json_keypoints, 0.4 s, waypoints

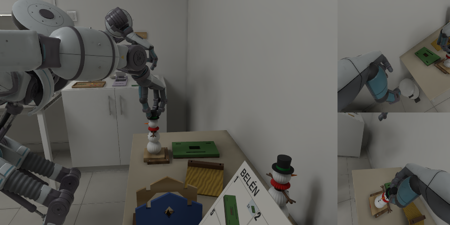R 607 -284 200, 0 1 -100, 76 65 0, 21, tips 21 37 153, 33 78 154, 9 78 154. L 587 23 323, 0 1 -100, -99 12 0, 41, tips 22 -16 147, 22 -101 148, 9 -54 93. Base. Camera 549 -1213 522, 12 94 -33, 99 -13 -1
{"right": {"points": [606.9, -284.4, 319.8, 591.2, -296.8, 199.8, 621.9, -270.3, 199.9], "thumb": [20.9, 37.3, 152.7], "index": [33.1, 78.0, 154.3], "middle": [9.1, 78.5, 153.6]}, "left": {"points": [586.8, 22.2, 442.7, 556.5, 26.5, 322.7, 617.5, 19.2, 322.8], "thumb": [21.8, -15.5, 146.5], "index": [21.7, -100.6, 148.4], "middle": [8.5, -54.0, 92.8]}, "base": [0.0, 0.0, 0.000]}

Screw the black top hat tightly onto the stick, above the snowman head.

{"right": {"points": [604.3, -283.7, 319.8, 591.9, -285.7, 199.8, 617.2, -280.9, 199.8], "thumb": [23.5, 55.1, 147.7], "index": [31.6, 68.4, 151.3], "middle": [8.9, 71.7, 151.0]}, "left": {"points": [586.8, 22.7, 442.8, 556.7, 26.8, 322.8, 617.5, 19.9, 322.9], "thumb": [21.7, -15.2, 146.6], "index": [21.7, -100.8, 148.4], "middle": [8.5, -54.0, 92.9]}, "base": [-0.3, 0.0, 0.000]}
